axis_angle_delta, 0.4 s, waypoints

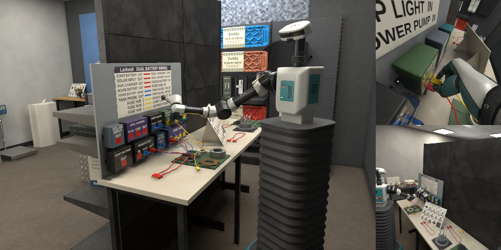R 394 -706 1062, 19 -38 -90, -83 -55 6, 3, tips 14 33 124, 16 58 125, 7 45 62, -10 43 56, -22 42 51. Base. Camera 1314 962 1453, -52 -83 -21, -84 54 -2

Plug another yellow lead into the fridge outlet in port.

position: 0.6 -0.5 0.3; rotation: -0.28 -0.59 0.76 0.4; gripper: 0.0; thumb: 0.5 2.7 -1.2; index: 0.6 -2.8 -1.4; middle: 0.0 -0.1 0.1; ring: 0.0 0.0 0.0; little: 0.0 0.0 0.0
base: 0.1 0.0 0.0
